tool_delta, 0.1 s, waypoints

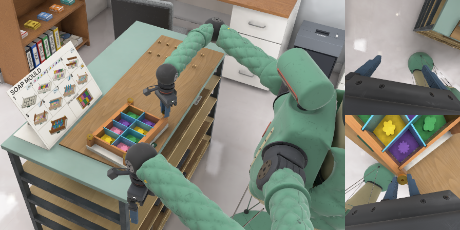R 24 1187 1289, 0 100 0, -51 0 86, 25. L -43 1026 700, 0 100 0, 32 0 95, 110. Base. Camera 1289, 3 68 73, 100 -5 0

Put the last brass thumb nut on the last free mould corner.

R501499499500500500475 L500500500500500500500 B500500500
